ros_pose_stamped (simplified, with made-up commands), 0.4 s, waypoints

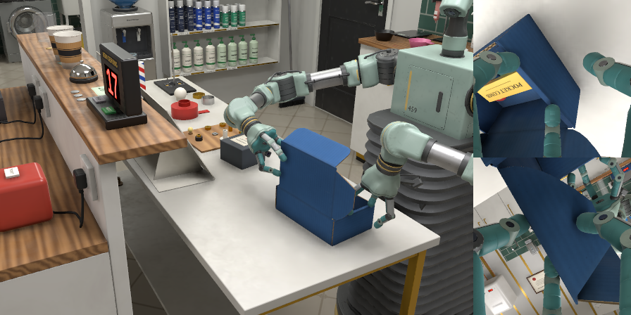R 558 -58 935, -11 93 -34, -52 24 82, 50, tips 0 -33 147, 31 17 147, -27 15 147. L 449 166 865, 3 -29 -96, -6 95 -29, 69, tips 0 42 147, 37 -22 146, -37 -21 146. Base. Camera 1263 981 1531, -43 -80 -42, -88 47 0
right_pose: {position: {x: 0.5585, y: -0.0584, z: 0.9354}, orientation: {x: -0.254, y: 0.779, z: 0.563, w: 0.114}}
right_gripper: {position: 0.0499}
right_thumb: {thumb_x: 0.0000, thumb_y: -0.0329, thumb_z: 0.1472}
right_index: {index_x: 0.0306, index_y: 0.0174, index_z: 0.1471}
right_middle: {middle_x: -0.0266, middle_y: 0.0153, middle_z: 0.1470}
left_pose: {position: {x: 0.4486, y: 0.1662, z: 0.8650}, orientation: {x: -0.032, y: 0.989, z: -0.147, w: 0.012}}
left_gripper: {position: 0.0687}
left_thumb: {thumb_x: 0.0000, thumb_y: 0.0417, thumb_z: 0.1470}
left_index: {index_x: 0.0369, index_y: -0.0218, index_z: 0.1464}
left_middle: {middle_x: -0.0371, middle_y: -0.0208, middle_z: 0.1464}
base: {forward: 0.0000, left: 0.0000, turn_left: 0.000}

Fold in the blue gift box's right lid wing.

right_pose: {position: {x: 0.5622, y: -0.1075, z: 0.9344}, orientation: {x: -0.254, y: 0.778, z: 0.563, w: 0.114}}
right_gripper: {position: 0.0505}
right_thumb: {thumb_x: 0.0000, thumb_y: -0.0321, thumb_z: 0.1469}
right_index: {index_x: 0.0291, index_y: 0.0173, index_z: 0.1470}
right_middle: {middle_x: -0.0286, middle_y: 0.0167, middle_z: 0.1470}
left_pose: {position: {x: 0.4473, y: 0.1645, z: 0.8565}, orientation: {x: -0.032, y: 0.990, z: -0.139, w: 0.006}}
left_gripper: {position: 0.0672}
left_thumb: {thumb_x: 0.0000, thumb_y: 0.0418, thumb_z: 0.1469}
left_index: {index_x: 0.0359, index_y: -0.0208, index_z: 0.1474}
left_middle: {middle_x: -0.0361, middle_y: -0.0199, middle_z: 0.1474}
base: {forward: 0.0000, left: -0.0002, turn_left: 0.000}
